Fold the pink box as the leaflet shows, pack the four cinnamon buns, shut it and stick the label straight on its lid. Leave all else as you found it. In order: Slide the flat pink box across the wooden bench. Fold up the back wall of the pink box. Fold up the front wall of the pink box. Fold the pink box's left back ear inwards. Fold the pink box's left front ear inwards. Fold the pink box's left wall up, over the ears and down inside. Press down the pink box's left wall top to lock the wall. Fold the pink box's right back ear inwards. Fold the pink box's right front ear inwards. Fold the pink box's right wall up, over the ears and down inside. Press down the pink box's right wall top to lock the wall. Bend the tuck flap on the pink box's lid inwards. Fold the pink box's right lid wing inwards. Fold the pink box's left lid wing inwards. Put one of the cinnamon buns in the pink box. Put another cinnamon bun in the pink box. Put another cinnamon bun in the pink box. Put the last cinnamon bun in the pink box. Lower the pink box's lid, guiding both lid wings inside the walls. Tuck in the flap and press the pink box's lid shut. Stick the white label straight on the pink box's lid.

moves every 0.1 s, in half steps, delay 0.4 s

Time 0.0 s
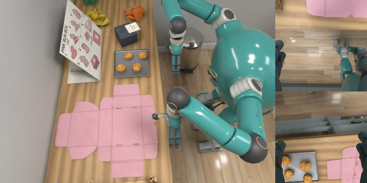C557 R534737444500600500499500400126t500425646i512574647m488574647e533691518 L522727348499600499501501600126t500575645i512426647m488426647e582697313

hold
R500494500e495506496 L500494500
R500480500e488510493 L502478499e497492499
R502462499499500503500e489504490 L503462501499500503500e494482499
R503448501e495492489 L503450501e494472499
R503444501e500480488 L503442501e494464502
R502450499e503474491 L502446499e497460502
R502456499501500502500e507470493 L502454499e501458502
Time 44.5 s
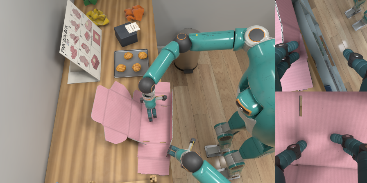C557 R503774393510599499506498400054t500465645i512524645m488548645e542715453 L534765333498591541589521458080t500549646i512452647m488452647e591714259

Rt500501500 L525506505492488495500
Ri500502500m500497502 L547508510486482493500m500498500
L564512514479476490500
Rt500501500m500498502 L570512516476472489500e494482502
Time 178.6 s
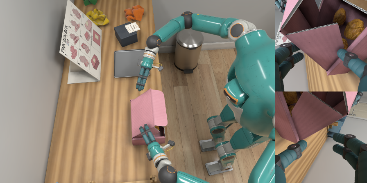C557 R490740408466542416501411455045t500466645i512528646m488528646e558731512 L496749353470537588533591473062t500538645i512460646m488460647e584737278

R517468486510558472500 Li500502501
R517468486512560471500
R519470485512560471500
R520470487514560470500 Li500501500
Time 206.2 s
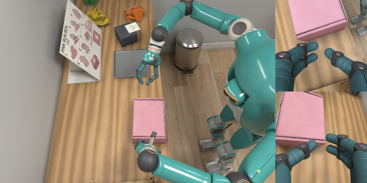C557 R496736413468566432409458503015t500484643i512516645m488517645e556710515 L496743335500586551591521465011t500515645i512487647m488486647e567707285

hold
R502500499
R502498499
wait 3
B500499500
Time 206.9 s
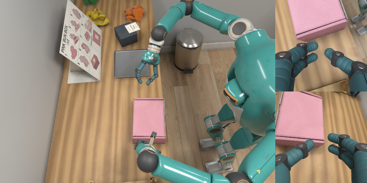C557 R495736414467564431409458503024t500479645i512520646m488520646e556710515 L496743335500586551591521465011t500515645i512487647m488486647e567707285

B500496500
B499491500
B498485500
B498480500
B498477499
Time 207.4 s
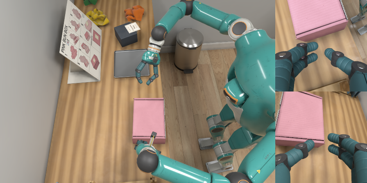C557 R495735414467564431409458503024t500479645i512520646m488520646e556710515 L496743335500586551591521465011t500515645i512487647m488486647e567707285

B497473499
B497470500
B496467500
B496465500
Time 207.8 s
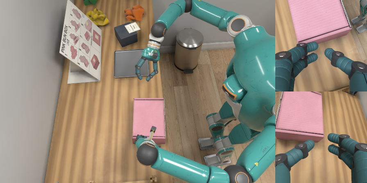C557 R495735421467564431409458503024t500479645i512520646m488520646e556710521 L496743342500586551591521465011t500515645i512486647m488486647e567707291

B496464500
B496463500
B496463499
B496464499
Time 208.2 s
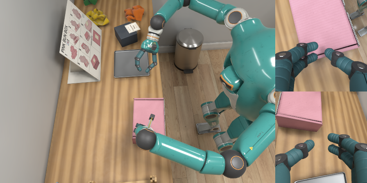C557 R495735434467564431409458503024t500479645i512520646m488520646e556710534 L495744356500586551591521465011t500515645i512487647m488486647e566707304

B496465500
B496467500
B497469500
B497472499
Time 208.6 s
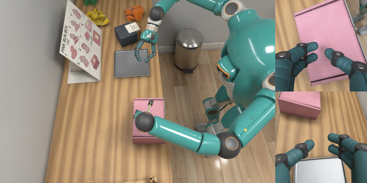C557 R494735451467564431409458504024t500479645i512520646m488520646e555710550 L495744372500586551591521464011t500515645i512486647m488486647e566707320

B497476500
B498480500
B499484500
B499489500
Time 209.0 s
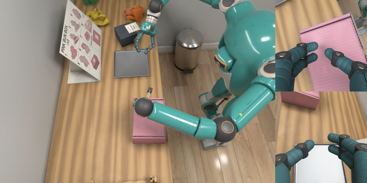C557 R494735465467564431409458504024t500479645i512520646m488520646e555710565 L494743386500586550591521464011t500515645i512486647m488486647e565707335

B499494500
hold
hold
hold
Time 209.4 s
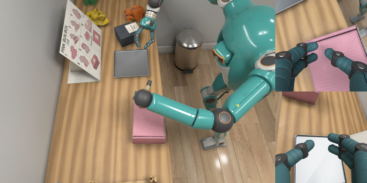C557 R494735474467564431409458504024t500479645i512520646m488520646e555710574 L494743395500586550591521464011t500515645i512486647m488486647e565707344

hold
hold
hold
hold
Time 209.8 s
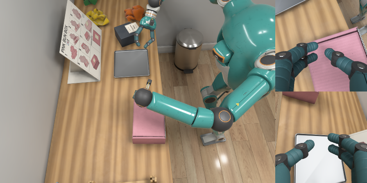C557 R494735474467564431409458504024t500479645i512520646m488520646e555710576 L494743395500586551591521464011t500515645i512486647m488486647e565707346

R490504518503498501500
R480510539506496501500
R468518564508494502500
R458522579511492502500
R459522588511490502500
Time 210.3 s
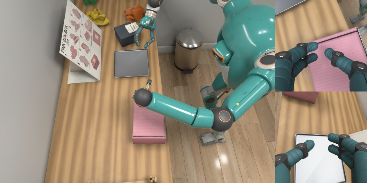C557 R494735474467564431409458504024t500479645i512520646m488520646e555710576 L494743395500586551591521464011t500515645i512486647m488486647e565707346

R464522592509488503500
R470520598508484505500
R479518600503482505500
R486514600499482506500
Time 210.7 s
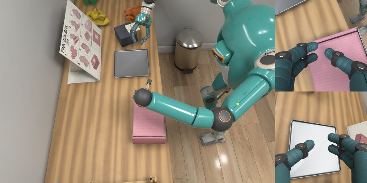C557 R487739487469568433410456497024t500479645i512520646m488520646e558710578 L494743396500586551591521464011t500515645i512486647m488486647e565707346

R494512601497482507500
R501508602495480510500e523502516
R507506603490478514500
R512506599488480518500
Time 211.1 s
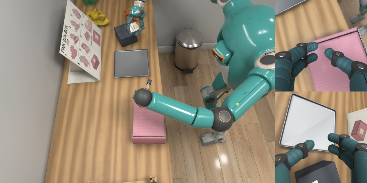C557 R481743508475570434412454485024t500479645i512520646m488520646e561712581 L494744395500586551591521464011t500515645i512486647m488486647e565707346

R520508597487480520500
R525508594485482524500
R526510588483484525500
R521510570487488520500
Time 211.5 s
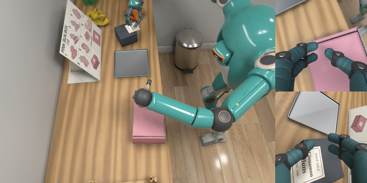C557 R481745530480565427419447475024t500479645i512520646m488520646e566713584 L494744395500586551591521464011t500515645i512486647m488486647e565707345

R514508548490490514500
R508504523495494508500
R502502506
hold
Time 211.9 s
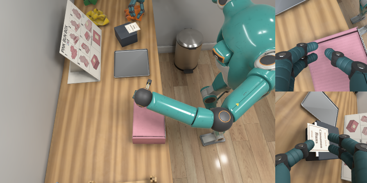C557 R486746550480553417433431473024t500479645i512520646m488520646e571718587 L494743396500586551591521464011t500515645i512486647m488486647e565707345

hold
R498512497495500508500m500501500
R496524493492500517500t500504499i500497499m500498500
R493538490486498530500t500501500i500499500m500499500e512538497
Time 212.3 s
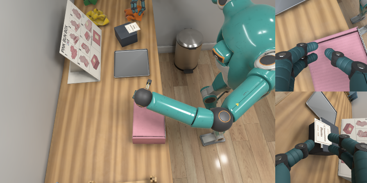C557 R488747557480547414439425473024t500479645i512520646m488520646e571720587 L494744395500586551591521464011t500515645i512486647m488486647e565707345

R490546488483498537500t500503499i500497499m500498500
R489544483484498534500t500500501i500500501
R489532476489498526500t500504499i500498499m500498499
R488516470492500517500t500508497i500494498m500494498e498542482
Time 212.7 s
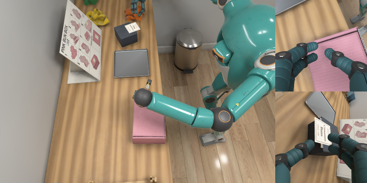C557 R487750556477544413444421475023t500480645i512519646m488520646e572723587 L494744395500586551591521464011t500515645i512486647m488486647e565707345

R485506467495500510500t500499500i500500501m500500501
R490504473i500502501
R492502481499500503500t500500502i500499501m500499501
R496502491i500496500m500496500
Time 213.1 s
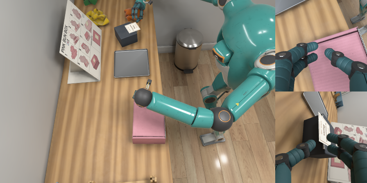C557 R485758552470527409465408484019t500482645i512518646m488518646e573733584 L494744396500586551591521464011t500515645i512486647m488486647e565707346

Rt500504500m500495500
R500498500t500505500i500495500m500495500
Rt500505500i500495500m500495500
Rt500504500i500495500m500495500
